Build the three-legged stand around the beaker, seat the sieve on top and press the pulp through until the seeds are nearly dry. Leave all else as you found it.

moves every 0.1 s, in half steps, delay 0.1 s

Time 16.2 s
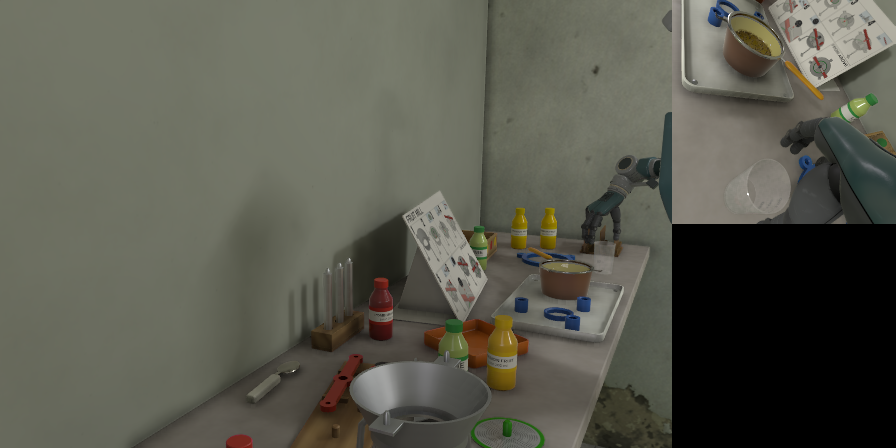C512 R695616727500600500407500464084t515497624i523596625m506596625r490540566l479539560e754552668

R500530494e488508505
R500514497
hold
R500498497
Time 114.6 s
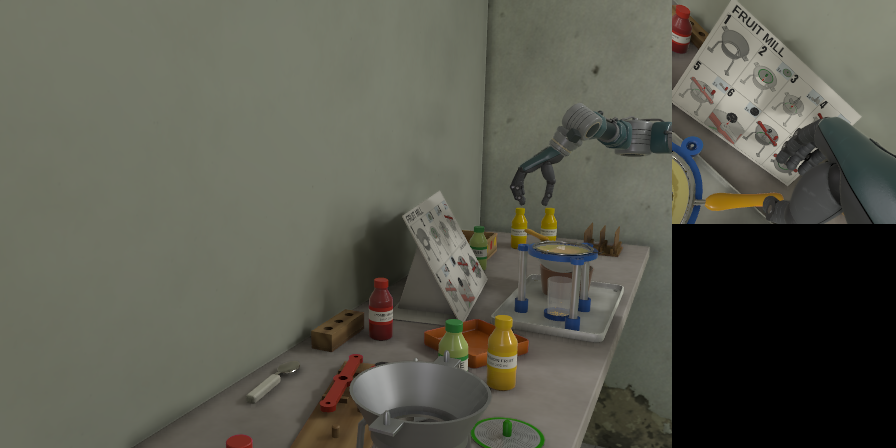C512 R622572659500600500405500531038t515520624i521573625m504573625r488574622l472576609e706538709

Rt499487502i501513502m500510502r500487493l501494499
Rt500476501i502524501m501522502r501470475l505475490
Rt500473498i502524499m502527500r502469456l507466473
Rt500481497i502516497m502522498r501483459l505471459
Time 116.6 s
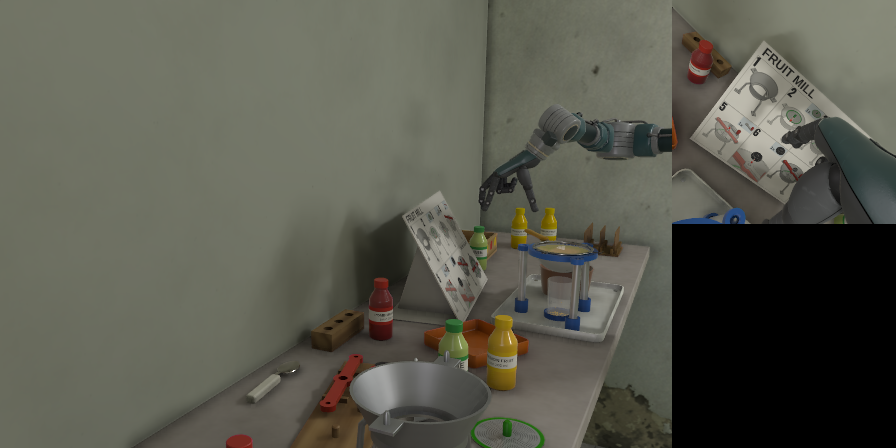C512 R599572636500600500405500531096t515488623i523602625m506606625r490540566l479539559e683538685

B517560500
B518563500
B519566500
B519568501
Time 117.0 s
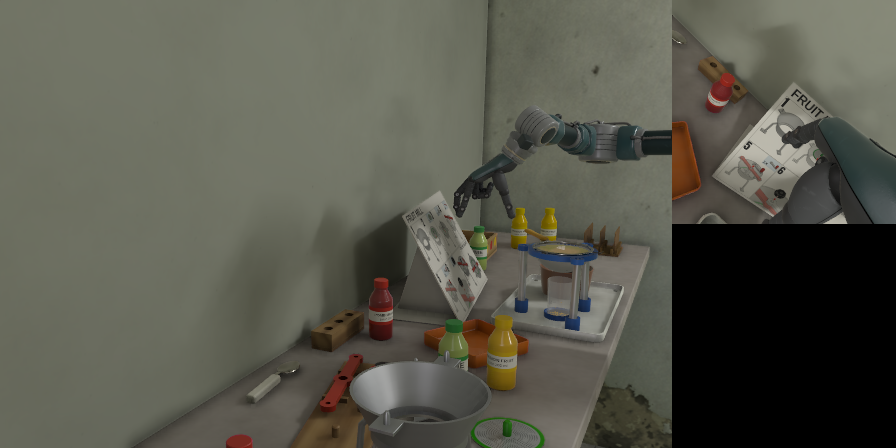C512 R580572617500600500405500531096t515488623i523602625m506606625r490540566l479539559e664538666

B520569501
B520570500
B520570500
B520570500
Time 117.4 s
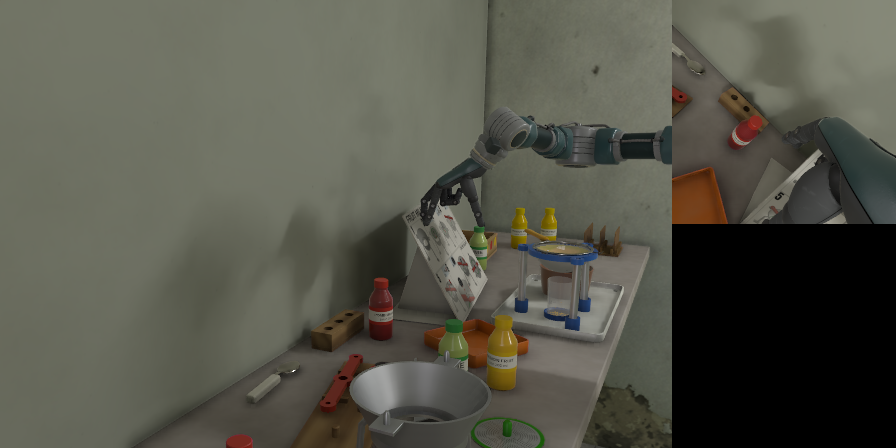C512 R558572594500600500405500531096t515488623i523602625m506606625r490540566l479539559e641538644

B520570500
B519569500
B518568501
B518565501
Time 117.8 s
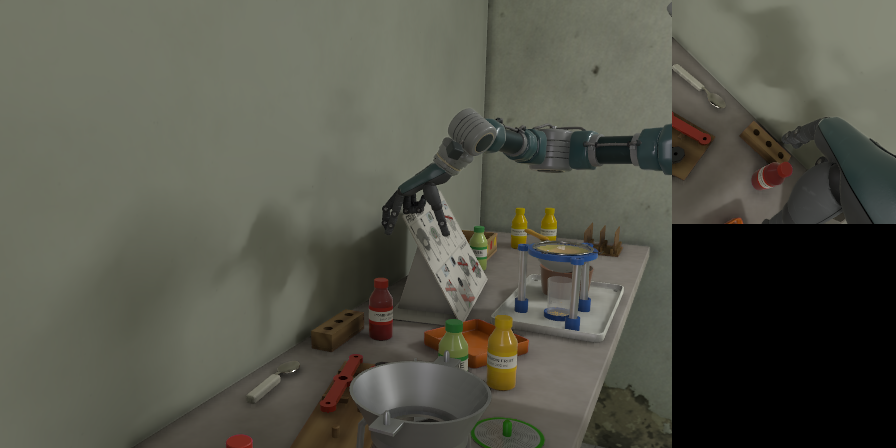C512 R532572569500600500405500531096t515488623i523602625m506606625r490540566l479539559e614538616

B518563500
B518560500
B516557500
B515553500
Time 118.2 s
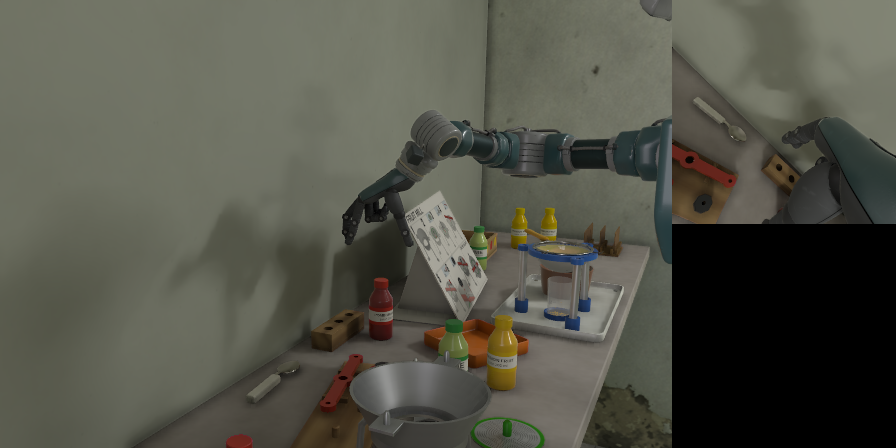C512 R512572549500600500405500530096t515488623i523602625m506606625r490540566l479539559e594538597

B514549500
B513545500
B511540500
B510535500
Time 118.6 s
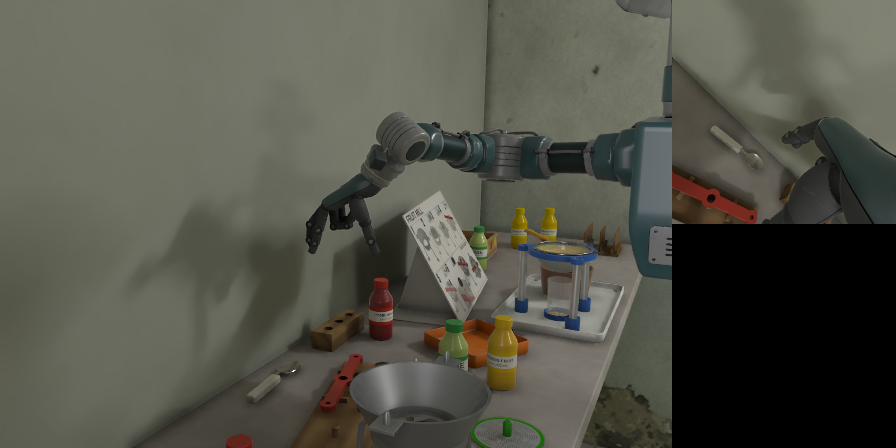C512 R497572533500600500405500530096t515488623i523602625m506606625r490540566l479539559e579538582

B509530500
B507525500
B505519500
B503513500
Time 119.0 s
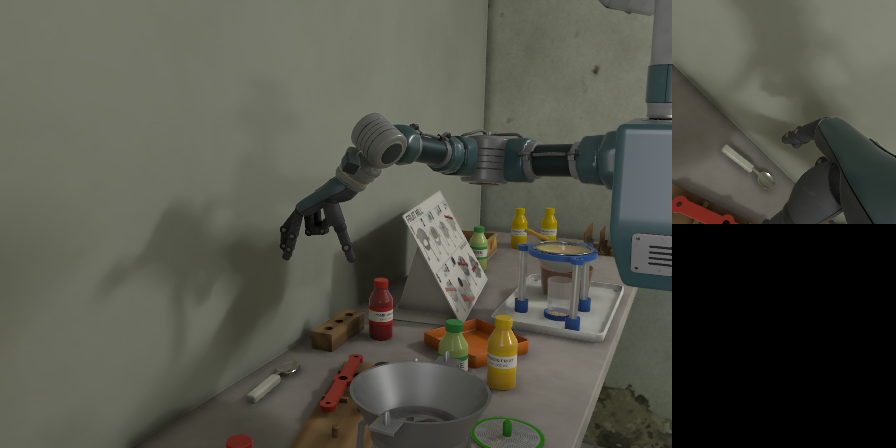C512 R489572525500600500405500530096t515488623i523602625m506606625r490540566l479539559e573538575

B502507500
hold
hold
hold
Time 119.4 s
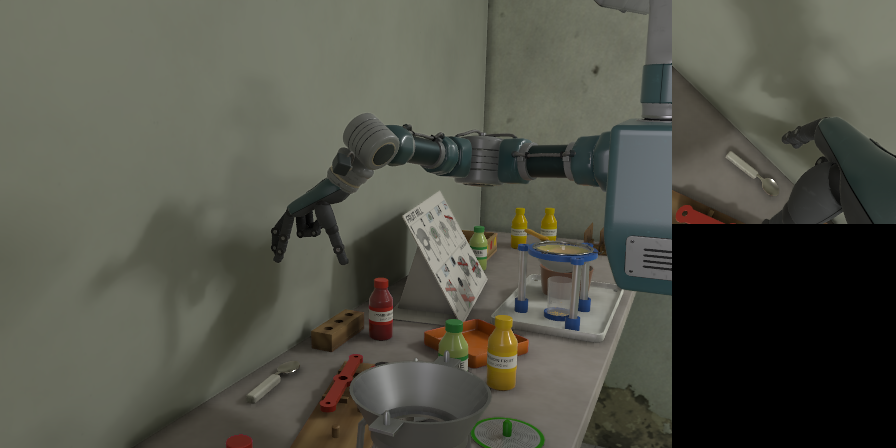C512 R486572522500600500405500530096t515488623i523602625m506606625r490540566l479539559e570538572

hold
hold
R494514498t500501501i501500500m500498500
R486532501500502500500t500507501i500495500m500493500
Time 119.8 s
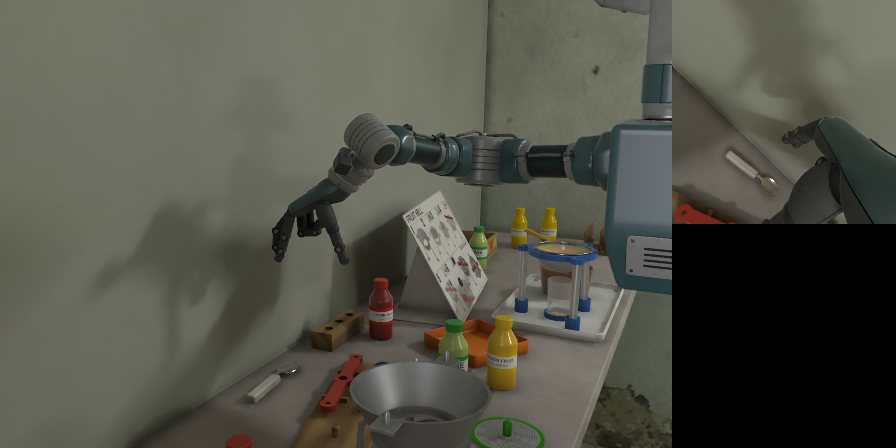C512 R486572522500600500405500530096t515488623i523602625m506606625r490540566l479539559e570539572

R478554504500504500500t500512501i500490500m500488500
R469568505500504500500t500514501m500488500
R465582507500506500500i500496498m500488500
R459590507502506501500i500494499m500488500e487538475
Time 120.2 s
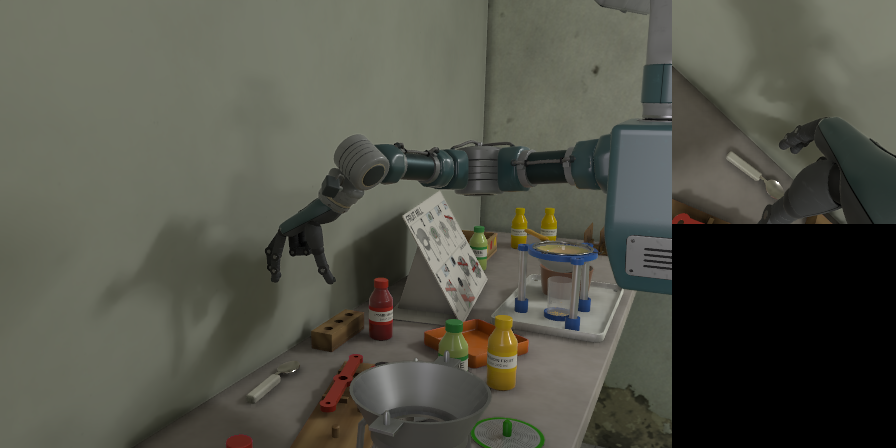C512 R480585524500600500406501533076t515502626i523592626m506593625r490540566l479539559e568546569

R458592509502506501500t500503498i500489499m500488500e485538471
R459590507502506501500t500508500i500488500m500488500e483538467
R464586508502506501500t500512500i500488500m500488500
R468574507500506503500t500512500i500489500m500493500
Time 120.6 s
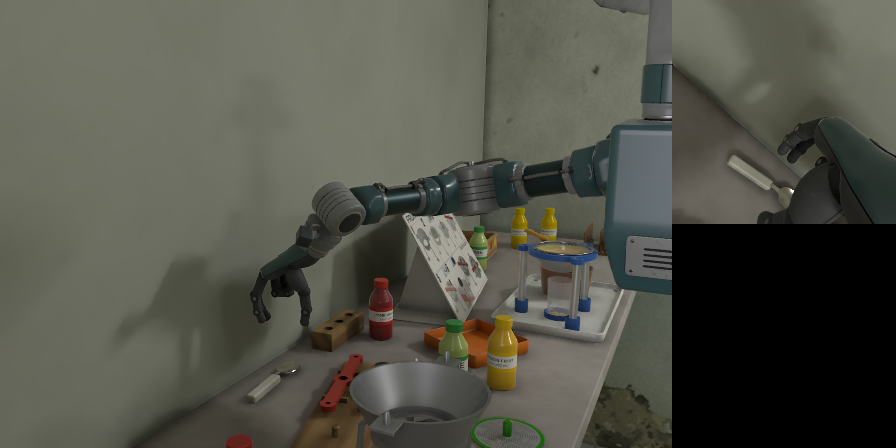C512 R472603526501600500407501537059t515507624i523582625m506580625r490540566l479539559e565552564

R475556505t500510500i500495500m500495500
R483538501t500505500m500499500
R492520501t501506499i500496499m500495499r500500499
R498506499500502500500t500501500i500498500m500498500r500501500
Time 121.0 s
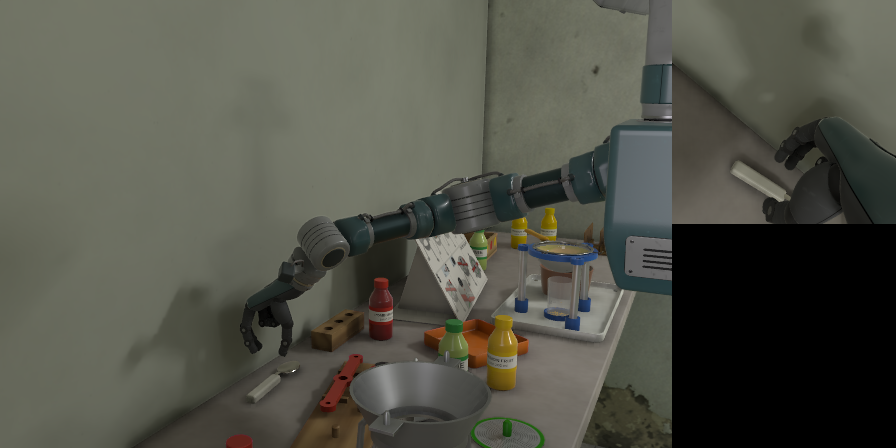C512 R466616527500600500408500539038t515519624i523573625m506572625r490540566l479539559e563558558

Rt500502500i500499500m500499500
Rt501513498i500495500m500495499r500500498l500501498
Rt500501500i500499500m500501500r499500500l501500500
Rt500505500i500498500m500498500
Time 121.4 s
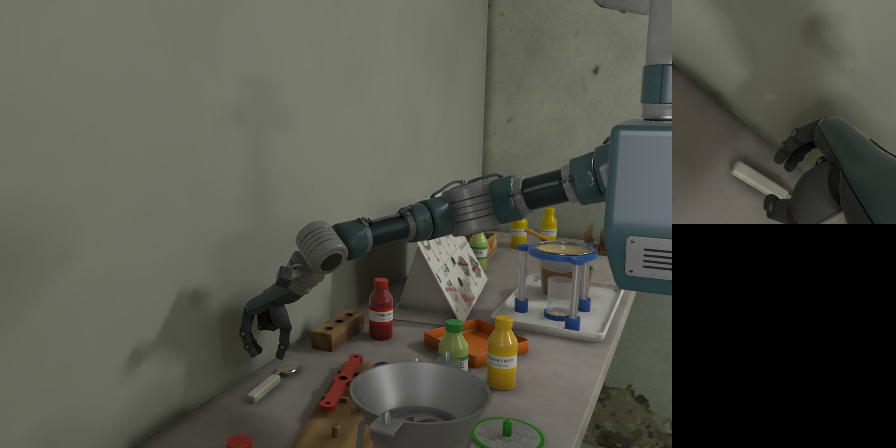C512 R466617527500600500408500540025t516528623i523568625m506567625r490540565l479539558e563559557

R501498498t499495501i500503500m500503501r500500501l500500501
R501496498
hold
R501498498
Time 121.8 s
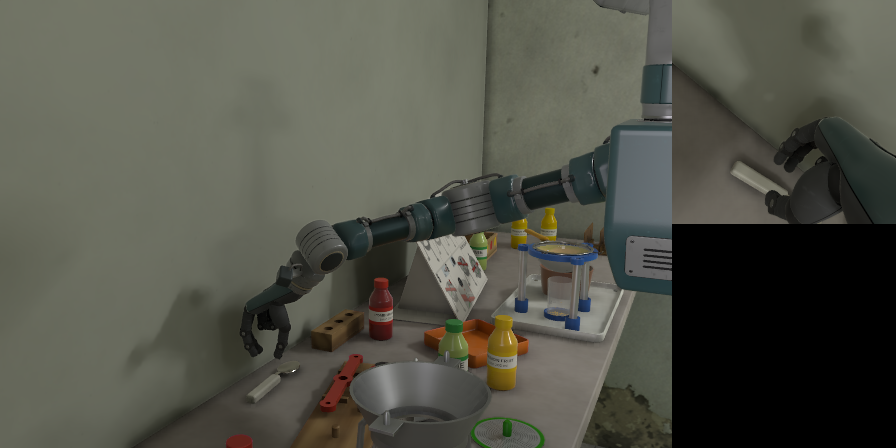C512 R466617528500600500408500540030t515525624i523570625m506569625r490540566l479539559e563559557

hold
hold
R491516495
R482536493502498501500
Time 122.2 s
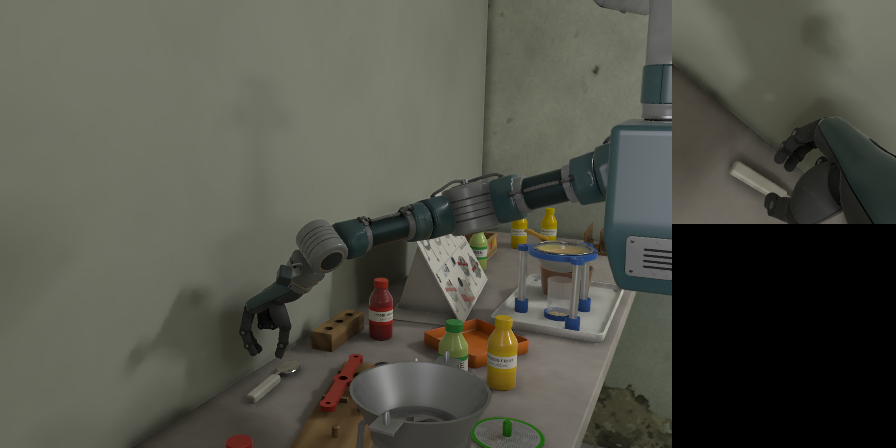C512 R466617528500600500408500540032t515524624i523571625m506570625r490540566l478539559e562559556

R479558490
R482570493e488526458
R491564495e492522467
R500546497500500500500
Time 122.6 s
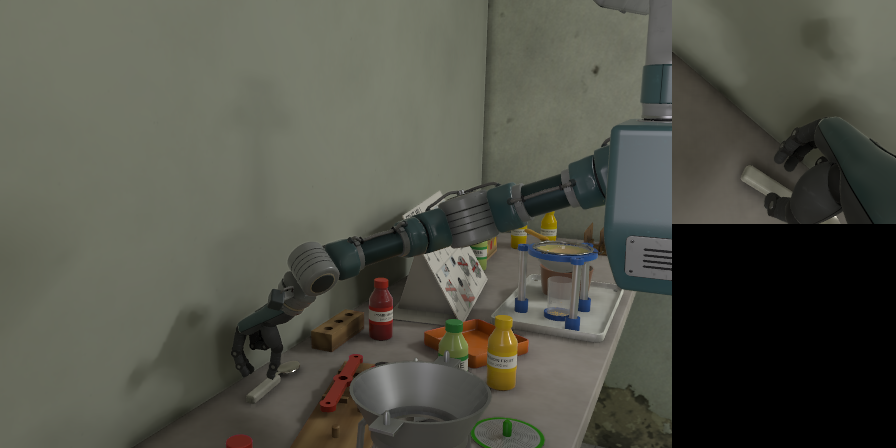C512 R462630527500600500408500539032t515524624i523571625m506570625r490540566l478539559e560564549

R501524498
hold
hold
hold
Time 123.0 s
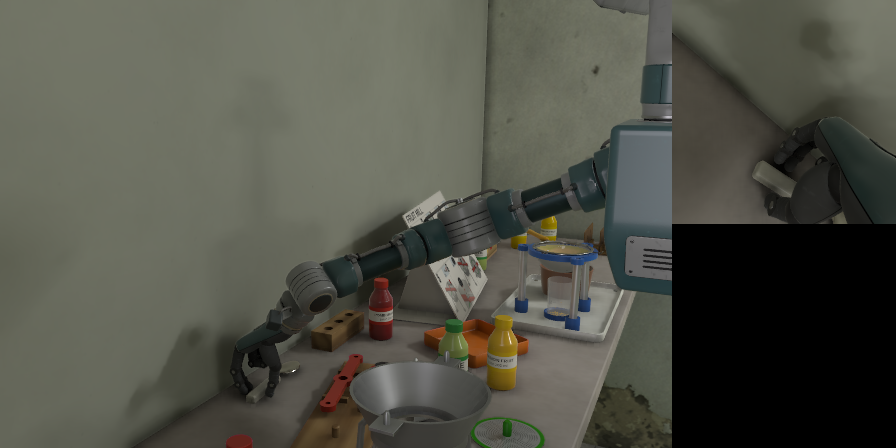C512 R461635526500600500408500539032t515524624i523571625m506570625r490540566l478539559e560566548

Rt500505500i500496500m500495500
hold
Rt500505500m500495500
Rt500504500i500496500m500495500
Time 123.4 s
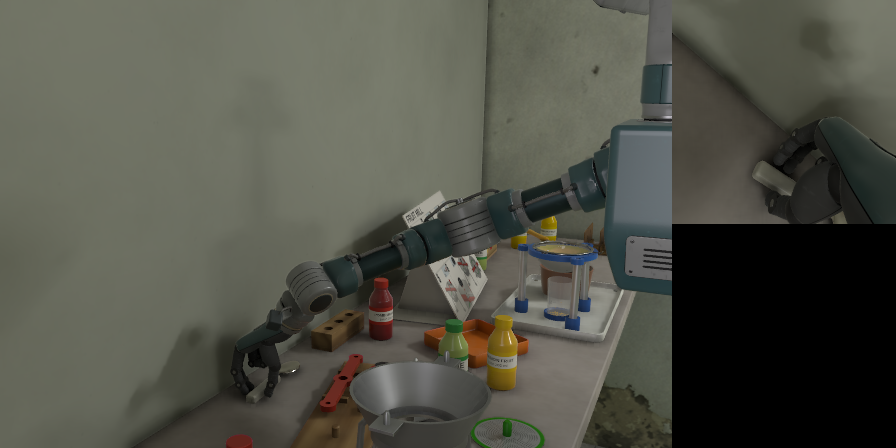C512 R461635526500600500408500539025t515527624i523568625m506566625r490540566l478539559e560566548

Rt500504500m500495500
Rt500504500i500496500m500495500
Rt500499500i500496500m500500499
Ri500496500m500500499
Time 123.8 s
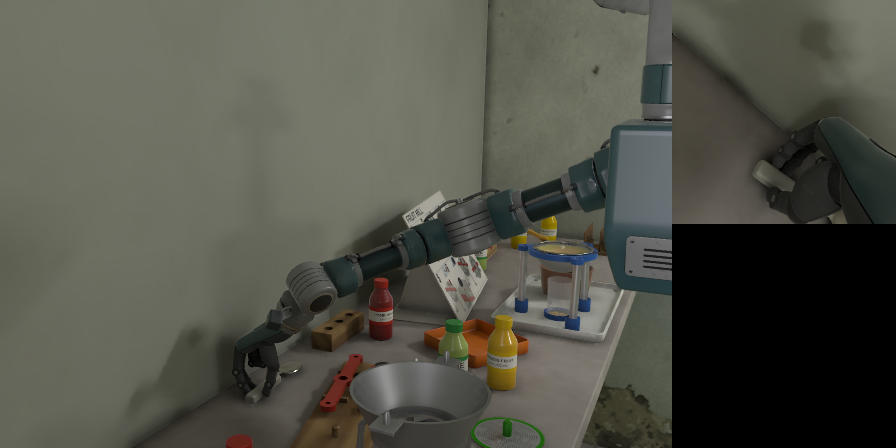C512 R461634526500600500408500539018t515530625i524564625m506562626r490540566l478539559e560566548

Rt500505499i500500499m500496499
Rt501515496i499498499m500493498r500500498l501500499
Rt502521493i499495498m499490496r500500497l501500497
Rt502521493i499492498m499489496
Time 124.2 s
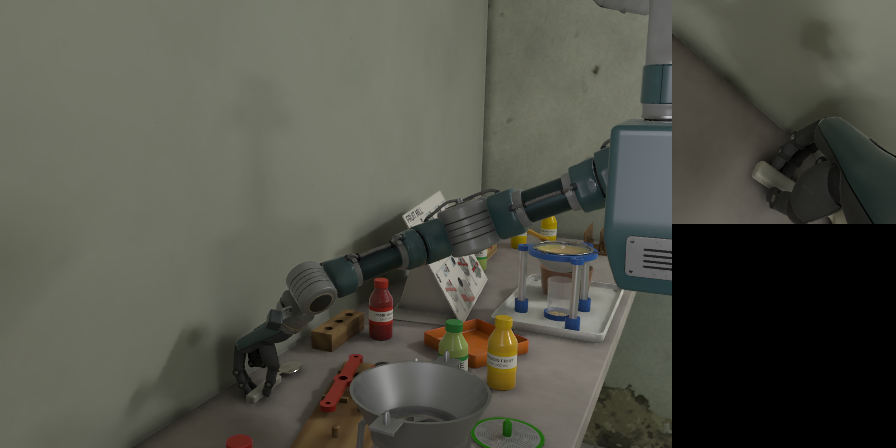C512 R461634526500600500408500539017t515531624i524563625m506561626r490540566l479539559e560566548

Ri499491497m499489495r500500497l501500497
Rr500500497
Rl500500498
Rr500500497l500500498
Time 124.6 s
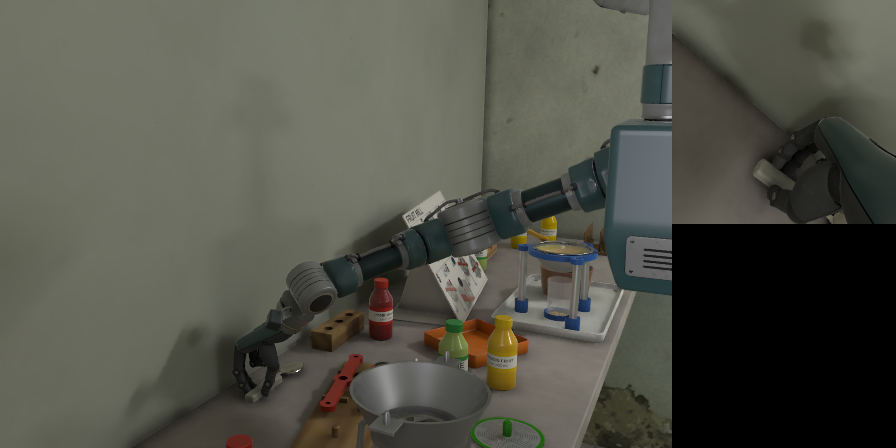C512 R461634526500600500408500539015t515532624i523562625m506561625r490540561l479539555e560566548

hold
R503492497t502527489i498488496m500485493r500501497l500501498
R503478497t503529488i498487496m500484493l500501498
R501464498i498486495m499484492
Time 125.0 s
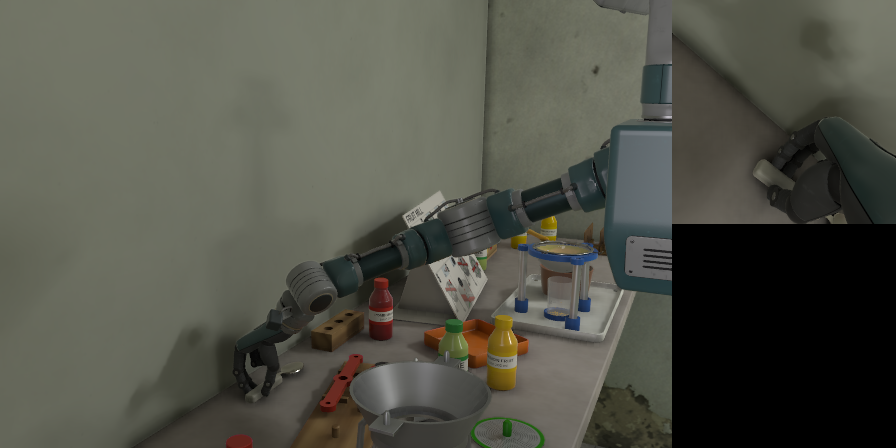C512 R462633526500600500408500539014t515532624i523562625m507561625r490541558l479540553e560565549

R503454497t502529488r499501498l500501499
R507440495
R509420492
R513408498495500503500r500502499l500501499e506458536
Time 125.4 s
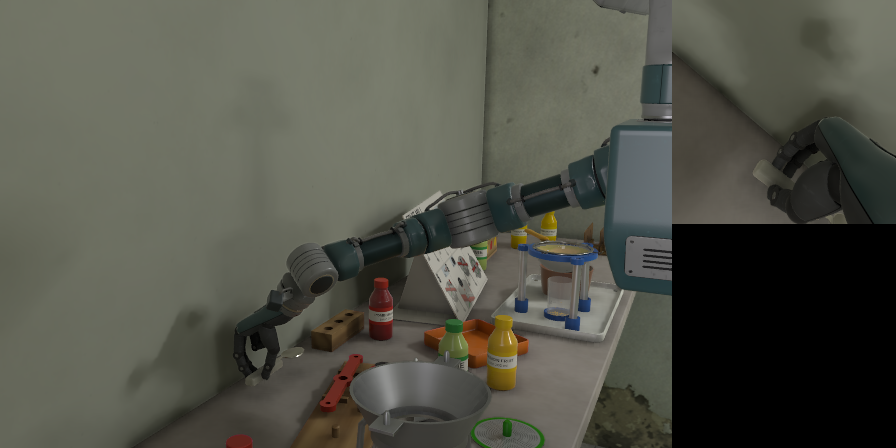C512 R462624526500600500408500539014t515532624i523562625m505561625r490542556l478541551e561562552

R516400506485500505500
R523406517478500507500
R524418521472500511500
R523430525468500512500
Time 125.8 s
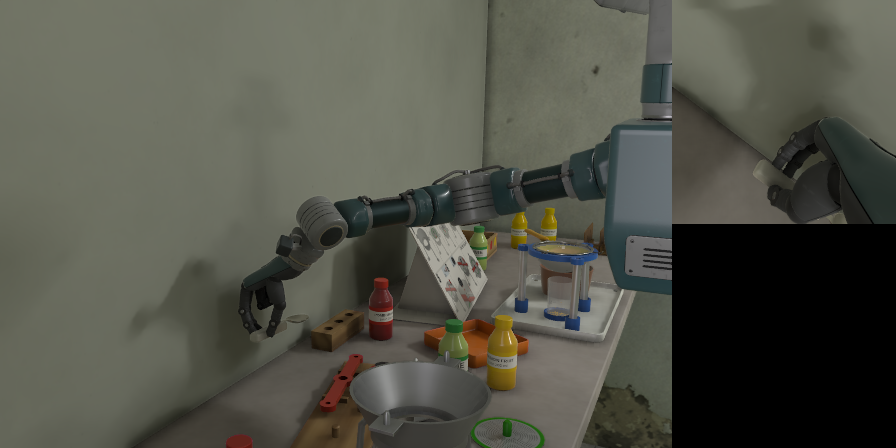C512 R466602528495599488408500539014t515532624i523562625m505561625r490543556l478542551e567554565

R522436527467500514500
R522436527467500514500e549498547
R523436525467500514500e547496543
R522438524467500514500
